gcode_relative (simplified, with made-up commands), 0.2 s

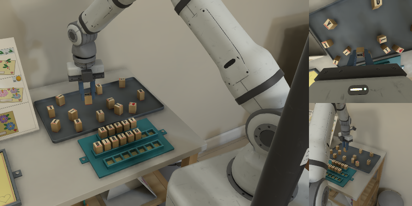R 597 272 84, -1 0 -100, -14 -99 0, 23. Base. Camera -284 480 670, 73 -38 -57, -43 -90 5

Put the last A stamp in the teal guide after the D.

G91 G1 X-35.3 Y-23.2 Z6.9 A-0.4 B0.2 C-13.9 S13.8
